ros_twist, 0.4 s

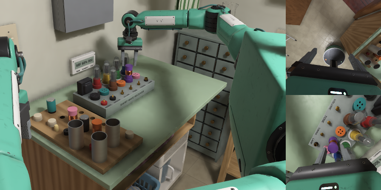R 521 -681 1045, 0 1 -100, 96 29 0, 46. L 623 135 1165, 0 0 -100, 0 -100 0, 110. Base. Camera 310 555 1572, 9 -87 -49, -99 -14 6

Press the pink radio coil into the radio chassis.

right_twist: {linear: {x: 0.065, y: 0.156, z: 0.097}, angular: {x: 0.00, y: 0.00, z: 0.00}}
right_gripper: {position: 0.046}
left_twist: {linear: {x: 0.000, y: 0.000, z: 0.000}, angular: {x: 0.00, y: 0.00, z: 0.00}}
left_gripper: {position: 0.110}
cmd_vel: {linear: {x: 0.000, y: 0.000}, angular: {z: 0.000}}
